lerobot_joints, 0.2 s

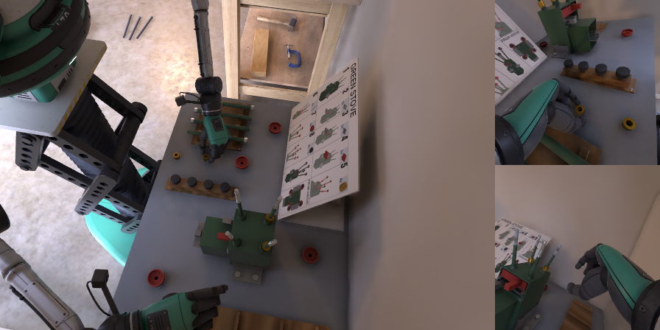R joints -12 20 29 91 109 -55 -74, 444 -367 230, 59 49 -64, 68 14 72, 20, tips 15 23 124, 15 71 125, 7 43 74, -10 40 66, -21 39 60. L joints 60 39 -122 89 23 1 68, 309 52 15, -28 -28 -92, -70 71 0, 13, tips 15 -28 125, 15 -67 125, 7 -44 74, -10 -41 66, -21 -39 59. Torso joints 375. Base. Camera 511 -445 883, -7 49 -87, 99 17 2
{"right_j1.pos": -12.3, "right_j2.pos": 19.9, "right_j3.pos": 28.9, "right_j4.pos": 91.3, "right_j5.pos": 109.2, "right_j6.pos": -55.3, "right_j7.pos": -74.1, "right_grip.pos": 20, "right_thumb_x.pos": 14.9, "right_thumb_y.pos": 22.6, "right_thumb_z.pos": 124.5, "right_index_x.pos": 14.9, "right_index_y.pos": 71.1, "right_index_z.pos": 125.0, "right_middle_x.pos": 6.5, "right_middle_y.pos": 43.4, "right_middle_z.pos": 74.1, "right_ring_x.pos": -9.8, "right_ring_y.pos": 39.7, "right_ring_z.pos": 66.1, "right_little_x.pos": -21.1, "right_little_y.pos": 38.9, "right_little_z.pos": 59.7, "left_j1.pos": 59.9, "left_j2.pos": 39.0, "left_j3.pos": -121.6, "left_j4.pos": 88.8, "left_j5.pos": 22.6, "left_j6.pos": 0.6, "left_j7.pos": 68.0, "left_grip.pos": 13, "left_thumb_x.pos": 15.4, "left_thumb_y.pos": -27.6, "left_thumb_z.pos": 124.5, "left_index_x.pos": 15.4, "left_index_y.pos": -67.3, "left_index_z.pos": 125.1, "left_middle_x.pos": 6.6, "left_middle_y.pos": -43.6, "left_middle_z.pos": 74.1, "left_ring_x.pos": -9.9, "left_ring_y.pos": -40.6, "left_ring_z.pos": 65.9, "left_little_x.pos": -21.0, "left_little_y.pos": -38.9, "left_little_z.pos": 59.3, "t1.pos": 375.4, "forward.pos": 0.0, "left.pos": 0.0, "turn_left.pos": 0.0}

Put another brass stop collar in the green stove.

{"right_j1.pos": -12.3, "right_j2.pos": 19.9, "right_j3.pos": 28.9, "right_j4.pos": 91.3, "right_j5.pos": 109.2, "right_j6.pos": -55.3, "right_j7.pos": -74.1, "right_grip.pos": 21, "right_thumb_x.pos": 14.8, "right_thumb_y.pos": 22.7, "right_thumb_z.pos": 124.5, "right_index_x.pos": 14.8, "right_index_y.pos": 70.8, "right_index_z.pos": 125.0, "right_middle_x.pos": 6.5, "right_middle_y.pos": 43.5, "right_middle_z.pos": 74.3, "right_ring_x.pos": -9.8, "right_ring_y.pos": 39.8, "right_ring_z.pos": 66.1, "right_little_x.pos": -20.9, "right_little_y.pos": 38.8, "right_little_z.pos": 59.8, "left_j1.pos": 59.8, "left_j2.pos": 39.0, "left_j3.pos": -121.6, "left_j4.pos": 88.7, "left_j5.pos": 22.6, "left_j6.pos": 0.6, "left_j7.pos": 68.0, "left_grip.pos": 7, "left_thumb_x.pos": 15.4, "left_thumb_y.pos": -32.6, "left_thumb_z.pos": 124.5, "left_index_x.pos": 15.4, "left_index_y.pos": -63.2, "left_index_z.pos": 125.1, "left_middle_x.pos": 6.5, "left_middle_y.pos": -43.7, "left_middle_z.pos": 74.3, "left_ring_x.pos": -9.6, "left_ring_y.pos": -40.7, "left_ring_z.pos": 66.3, "left_little_x.pos": -20.7, "left_little_y.pos": -38.9, "left_little_z.pos": 59.3, "t1.pos": 375.4, "forward.pos": 0.0, "left.pos": 0.2, "turn_left.pos": 0.0}
